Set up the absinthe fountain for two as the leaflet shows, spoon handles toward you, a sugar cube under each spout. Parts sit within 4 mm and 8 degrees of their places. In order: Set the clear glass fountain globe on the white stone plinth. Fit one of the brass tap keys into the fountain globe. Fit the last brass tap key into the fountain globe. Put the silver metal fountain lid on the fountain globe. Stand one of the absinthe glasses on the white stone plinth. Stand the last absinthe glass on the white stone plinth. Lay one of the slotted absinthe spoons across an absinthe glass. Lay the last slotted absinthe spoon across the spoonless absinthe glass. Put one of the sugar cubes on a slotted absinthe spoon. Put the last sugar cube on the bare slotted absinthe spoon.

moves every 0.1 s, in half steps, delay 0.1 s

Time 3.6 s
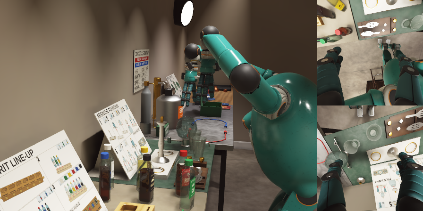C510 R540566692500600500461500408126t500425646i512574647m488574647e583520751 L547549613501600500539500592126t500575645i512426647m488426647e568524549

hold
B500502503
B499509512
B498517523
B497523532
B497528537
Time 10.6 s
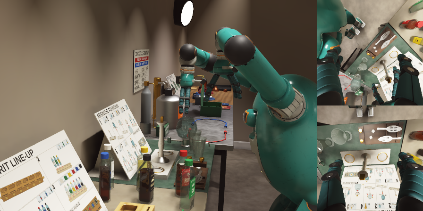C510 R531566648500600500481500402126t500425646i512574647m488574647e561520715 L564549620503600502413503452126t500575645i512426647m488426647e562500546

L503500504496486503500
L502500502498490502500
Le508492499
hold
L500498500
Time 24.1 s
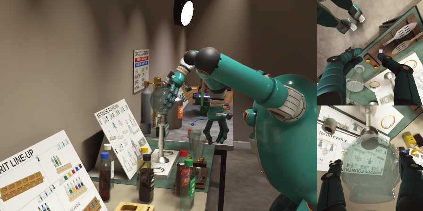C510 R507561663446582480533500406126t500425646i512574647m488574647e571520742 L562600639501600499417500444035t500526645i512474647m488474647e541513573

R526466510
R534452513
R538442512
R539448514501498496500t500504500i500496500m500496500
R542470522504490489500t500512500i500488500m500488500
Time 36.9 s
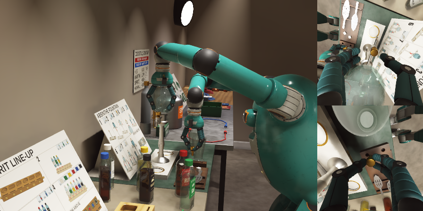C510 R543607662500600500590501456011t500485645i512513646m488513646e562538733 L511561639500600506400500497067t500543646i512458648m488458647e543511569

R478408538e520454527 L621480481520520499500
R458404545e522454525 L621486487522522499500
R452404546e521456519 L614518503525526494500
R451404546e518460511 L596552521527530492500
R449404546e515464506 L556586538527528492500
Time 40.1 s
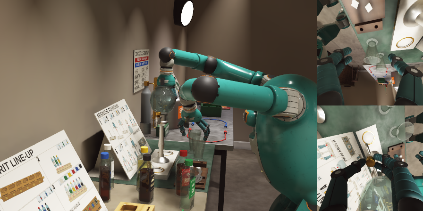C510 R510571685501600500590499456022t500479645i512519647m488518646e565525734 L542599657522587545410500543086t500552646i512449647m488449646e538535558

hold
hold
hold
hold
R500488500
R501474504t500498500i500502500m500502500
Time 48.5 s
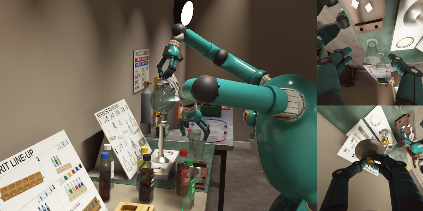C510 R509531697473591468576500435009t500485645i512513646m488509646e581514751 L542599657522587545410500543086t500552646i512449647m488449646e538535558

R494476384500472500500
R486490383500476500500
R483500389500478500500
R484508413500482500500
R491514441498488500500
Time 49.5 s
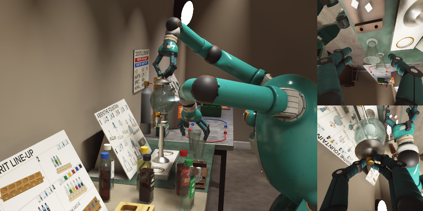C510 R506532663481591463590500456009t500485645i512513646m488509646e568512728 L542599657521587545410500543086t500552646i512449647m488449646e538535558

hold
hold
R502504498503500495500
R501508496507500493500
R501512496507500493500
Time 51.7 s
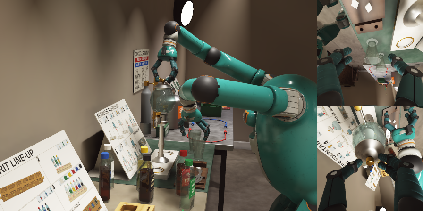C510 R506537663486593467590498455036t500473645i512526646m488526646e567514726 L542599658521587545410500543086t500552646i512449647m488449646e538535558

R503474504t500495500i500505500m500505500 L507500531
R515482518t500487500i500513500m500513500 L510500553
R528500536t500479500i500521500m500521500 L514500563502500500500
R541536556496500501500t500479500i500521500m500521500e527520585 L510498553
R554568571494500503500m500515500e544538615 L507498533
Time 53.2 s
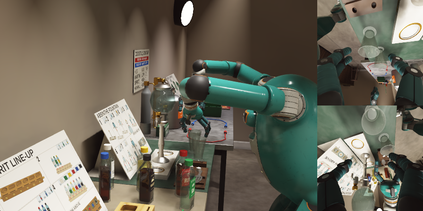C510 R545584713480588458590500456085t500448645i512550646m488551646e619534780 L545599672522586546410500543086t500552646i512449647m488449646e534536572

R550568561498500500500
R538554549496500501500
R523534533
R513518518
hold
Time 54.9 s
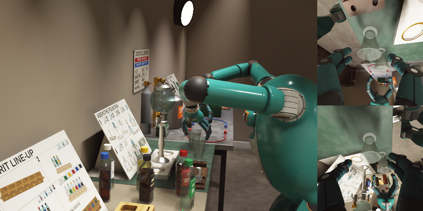C510 R554597725478587456590500456085t500448645i512550646m488551646e634532781 L547606675522587545410500543086t500552646i512449647m488449646e533540578

L512546524e496518529
L509534517e497516523
L506524511e498514514
L501510506e499506506
L500502502e500500502
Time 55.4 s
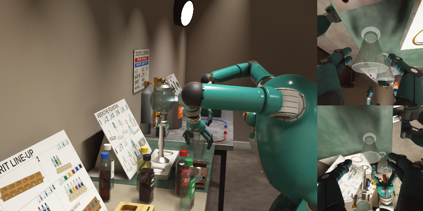C510 R554597725478587456590500456085t500448645i512550646m488551646e634531781 L550616681522587545410500543086t500552646i512449647m488449646e532544583

hold
Lt500493500i500504500m500505500
Lt500486500i500512500m500513500
Li500512500
Lt500492500i500512500m500512500
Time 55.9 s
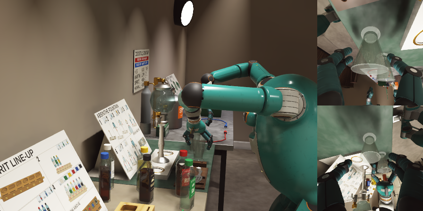C510 R554597725478587456590500456085t500448645i512550646m488551646e634531781 L550616681522587545410500543071t500544646i512455647m488456646e532544583

Li500512500m500512500
Lt500495500i500512500m500511500
Lt500490500i500505500m500501500
Lt500497499i500501500m500501500
Lt500490498i500506499m500507499
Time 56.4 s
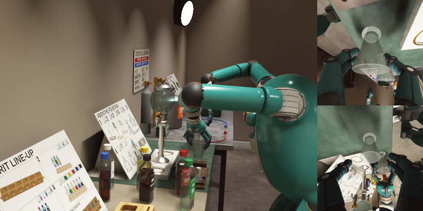C510 R554597725478587456590500456085t500448645i512550646m488551646e634531781 L550616680521587545410500543055t500538646i512466647m488465647e532544583

Lt500484496i500514497m500515497
Lt500481496i500516497m500517497
Lt500480495i500517496m500517496
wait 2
L500486500
L502470498
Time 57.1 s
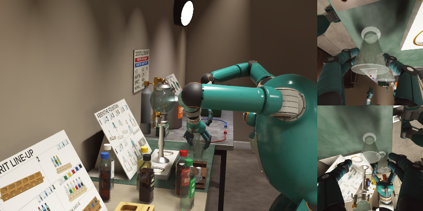C510 R554597725478587456590500456085t500448645i512550646m488551646e634531781 L550616680522587545410500543053t500537645i512467647m488467646e532543583

L512460488500498500500
L522458470500494500500
L511462444500486500500
L492470420500480500500
L462484413500480500500e525478403
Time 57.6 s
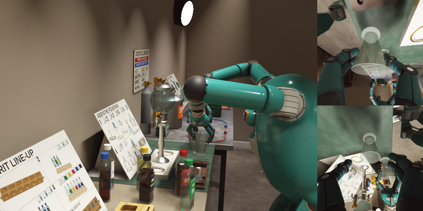C510 R554597725478587455590500456085t500448645i512550646m488551646e634531781 L552606671518587546407500536053t500537645i512467647m488467646e535535570

L434496415500480498500e528492409
L422500417500480498500e531504414
L420500415500482500500e536504418
L422498415500482500500e538500429
L422500415500480500500e538500435
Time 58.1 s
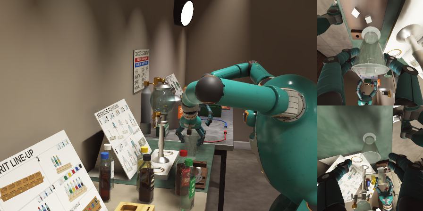C510 R554597725478587456590500456085t500448645i512550646m488551646e634531781 L532604645508587549401500515053t500537645i512467647m488467646e544535546

L419500422500480500500e533500450
L412498429498480500500
L407498446498480500500
L404500466500482500500
L422508494500486500500
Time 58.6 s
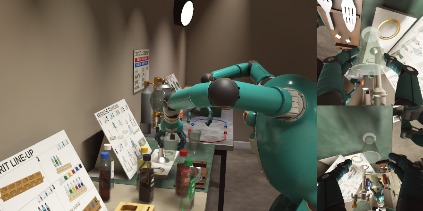C510 R554597725478587456590500456085t500448645i512550646m488551646e634532781 L509604628500587550400501498053t500537645i512467646m488467646e549536539

L447516512500490500500
L475514520
L493510517
L500506510
hold
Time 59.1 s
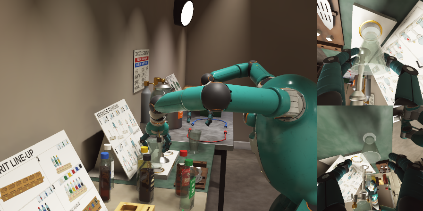C510 R554597725478587456590500456085t500448645i512550646m488551646e634532781 L499608631497587550400501493053t500537645i512467646m488467646e545539544

hold
hold
hold
R495512493 L502506498
R492528485 L504514497
R488546476498500498500 L504518497
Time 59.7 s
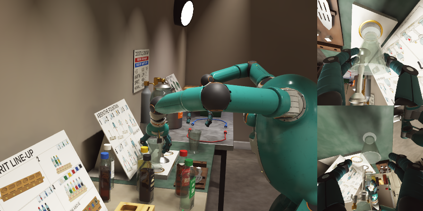C510 R553600723478587456590500456085t500448645i512550646m488551646e631533782 L500610631497587550400501493053t500537645i512467646m488467646e545540544

R485556470e462524502 L502514500
R485556472 L502512500
R486548474 L500506500
R493538479 L500504500
R496524486
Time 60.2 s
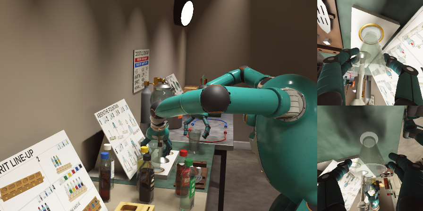C510 R550614716479587455590498456085t500448645i512551646m488551646e622541782 L500613631497587550400501493053t500537645i512467646m488467646e544541544

R497510494
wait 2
Rt500506500i500495500m500495500 Lt500485498i500512498m500513498
Rt500514500i500488500m500487500 Lt500495499i500504499m500504499
Ri500488500 Lt500501500i500499500m500499500
Ri500488500m500488500 Lt500502500i500498500m500498500
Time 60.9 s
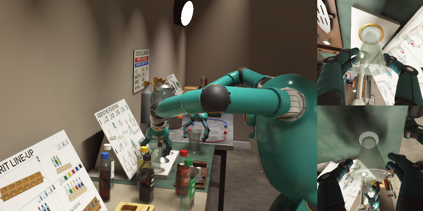C510 R549615715479587455590499456071t500456645i512544646m488544646e621541782 L500613631497587550400501493054t500538645i512467647m488466647e544541544

Ri500488500m500488500 Lt500503500i500497500m500497500
Rt500508500i500489500m500489500 Lt500504500i500496500m500496500
Rt500501500i500499500m500500501 Lt500511500i500486500m500486500
Rt500509499i500498499m500498499 Lt500512500i500485500m500485500
Rt500516497i500492498m500492498 Lt500509500m500488500
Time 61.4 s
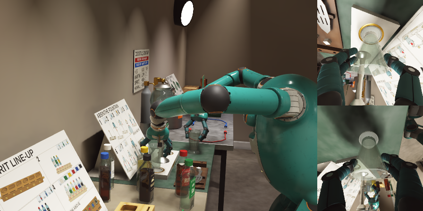C510 R549615715479587455590499456055t500461646i512534647m488534647e621541782 L500613631497587550400501493071t500546646i512458647m488457647e544541544

Rt500519496i500488498m500488497
Rt500516496m500487497
Rt500519496i500483497m500483497
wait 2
R500488500 L501492494
R498474500 L502480488
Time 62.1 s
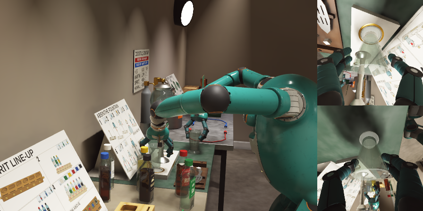C510 R549614715479587455590498456052t500464645i512533646m488533647e621541782 L500612631497587550400501493085t500552646i512449647m488449647e545541544

R487464494 L501464480
R471464484 L502454475498500500500
R447470474 L502452471
R426474465 L502456473
R415482459e415518473 L501466482
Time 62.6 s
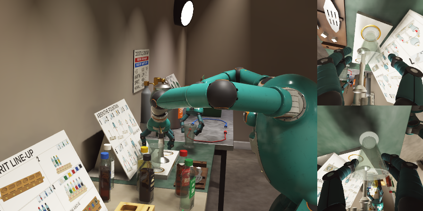C510 R538606710479587455590499456052t500464645i512533646m488533647e611543779 L501600624496587549400500492085t500552646i512449647m488449647e549536539

R410486455 L500478488
R412492455500500502500 L501492494
R419498458 L500498498
R437506461
R458514466
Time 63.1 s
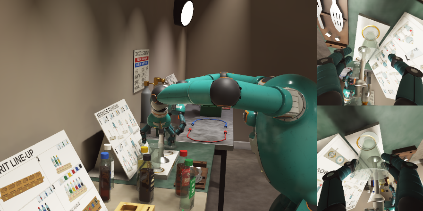C510 R515605697479587455590499456052t500464645i512533646m488533647e589549768 L501598622497587549400500492085t500552646i512449647m488449647e550534538

R478514475
R489510481
R496506490
hold
hold
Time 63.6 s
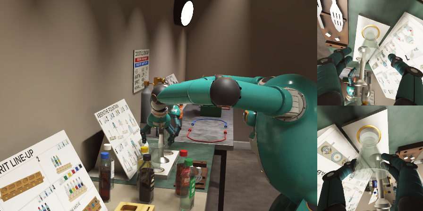C510 R513607693479587455590499456052t500464645i512533646m488533647e585551765 L501597622497587549400500492085t500552646i512449647m488449647e550534538

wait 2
Lt500502500i500498500m500499500
Lt500507501i500493501m500493501
Lt500514501i500485501m500486501
Lt500517501i500481501m500484501
Lt500516499i500487500m500484499
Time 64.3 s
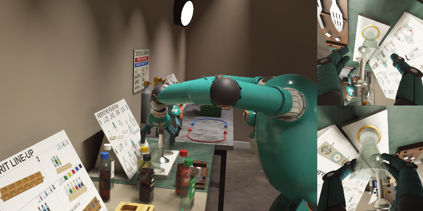C510 R513607693479587455590499456052t500464645i512533646m488533647e585551765 L501598622497587549400500492117t500567647i512432648m488434648e550534538

Lt500509500i500490499
Lt500506499m500494499
hold
hold
R500506500e498496500
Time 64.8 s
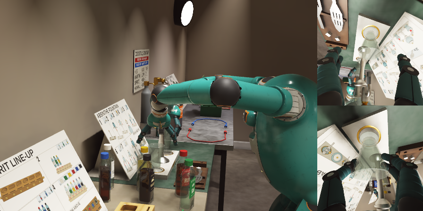C510 R513607693479587455590499456052t500464645i512533646m488533647e585551765 L501598622497587549400500492126t500575646i512426647m488426647e550534538

R500512500
R500514502
R500512502
R500510500
R500508498t500515497i500488498m500488498
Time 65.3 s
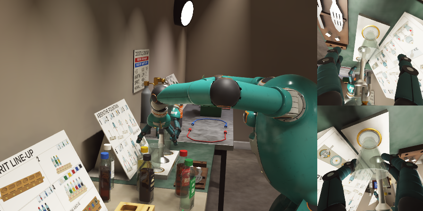C510 R513611694479587455590499456052t500464645i512533646m488533647e584552765 L501597622497587549400500492126t500576646i512426647m488426647e550535537

Rt500505499i500496499m500496499
Rt500499500i500501500m500501500
Rt500498500i500502500m500502500
Rt500497500i500503500m500503500
Rt500497500i500504500m500504500
Rt500488500i500512500m500513500
Rt500486500i500515500m500515500
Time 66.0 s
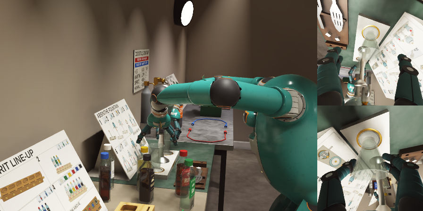C510 R513611693479587455590499456063t500458645i512539646m488539647e584552765 L501598622497587549400500492126t500576646i512426647m488426647e550535537

Rt500489500
Rt500495500
Rt500499500
hold
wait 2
R503488506 Lt500495500i500505500m500505500
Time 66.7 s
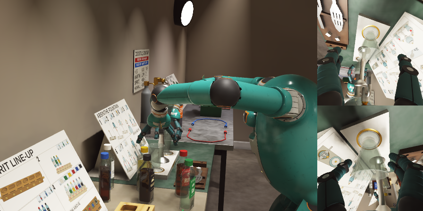C510 R513611693479587455590499456086t500448645i512551646m488551647e584552765 L501598622497587549400500492126t500576646i512426647m488426647e550535537

R506476513 Lt500488500i500512500m500512500
R512458522 Lm500512500
R516444528t500506500i500495500m500496500 Lt500490499i500510499m500511499
R528438522502500498500t500513500i500487500m500488500 Lt500493500i500511500m500511500
R544442507505498495500m500488500e524458512 Lt500494500i500511500m500511500
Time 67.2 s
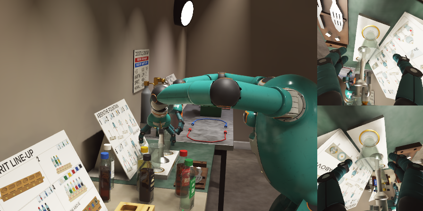C510 R517599699479587455590499456077t500453646i512547646m488547647e590546769 L501597622497587549400500492103t500561646i512441647m488442647e550535537

R566448482511496492500i500488500m500488500e517454505 Lt500494500i500512500m500512500
R588458454516494487500t500504500i500488500m500488500e504458497 Lt500494500i500511500m500512499
R594472431520492485500t500505500i500488500m500488500e481464483 Lt500493499i500511495m500512494
R586484416522490484500t500511500i500488500m500488500 Lt500492500i500512491m500512489
R561508399524490484500t500512500i500488500m500488500 Lt500491500i500513485m500513485
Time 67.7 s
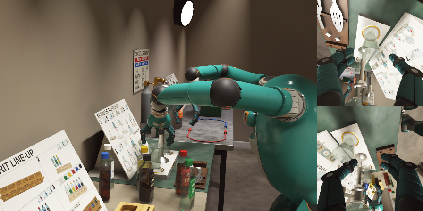C510 R541590683492595471592496462044t500467646i512527647m488528647e588535766 L501597622496587549400500492071t500550645i512461641m488463639e550534538

R537534387522492484500t500512500i500494500m500490500 Lt500491497i500512488m500510489
R518548382522492486500t500511500i500495500m500495500e397504384 Lt500491493i500503493m500503494
R506554384521492489500t500505500i500496500m500496500e407510369 L500498500t500491489i500503497m500502498
R502556382521492489500i500499500m500499500e421516358 L502486500t500487487
R502556382521492489500t500504499i500496499m500495499e436522352 L500472500t500491495i500501499m500503499
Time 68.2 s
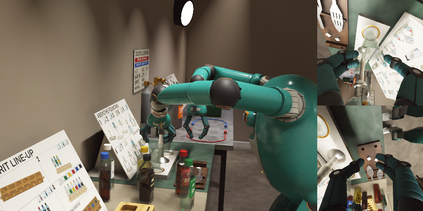C510 R545604652506600492594492468025t500478646i512520647m488520647e562537733 L501595622497587549400500492047t500534633i512470631m488470631e550534537

R504558386519492491500t500501500i500499500m500499500e454526349 L500458500t500496502i500504498m500506498e504478501
R505556390519494493500t500505498i500497499m500496499 L500450500t500503502i500501500m500501500
R502544407515494494500t500501500i500500501m500501500 L500452500t500500495
R503538429511496494500 L500474500t500498494
R503524453508498497500t500499501 L500486502t500500497i500501500m500499500
